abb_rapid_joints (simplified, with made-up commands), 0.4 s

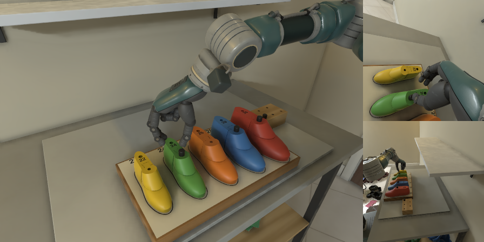R joints 113 47 -100 124 81 -59 45, 462 -19 941, -1 -1 -100, 78 63 -1, 29, tips 22 27 125, 24 70 126, 7 70 125, -10 41 66, -22 39 59. Torso joints 558. Base. Camera 167 221 1226, 63 -56 -54, -67 -74 -1
MoveAbsJ [112.6,46.6,-100.4,124.2,81.3,-58.5,44.6], v10, fine, tool0;
g_MoveTo 28.8;
Set_thumb [22.1,26.7,124.9];
Set_index [24.2,70.5,125.7];
Set_middle [6.5,70.4,125.2];
Set_ring [-9.7,40.6,65.6];
Set_little [-21.6,39.4,59.5];
Set_torso [558.4];
Set_base [0.0,0.0,0.0];

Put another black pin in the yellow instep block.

MoveAbsJ [115.1,60.7,-101.4,129.7,79.2,-63.6,47.6], v300, fine, tool0;
g_MoveTo 31.6;
Set_thumb [15.1,23.3,123.9];
Set_middle [6.5,69.8,125.9];
Set_ring [-9.7,40.5,64.8];
Set_little [-21.2,39.4,58.8];
Set_base [-0.2,0.0,-0.1];
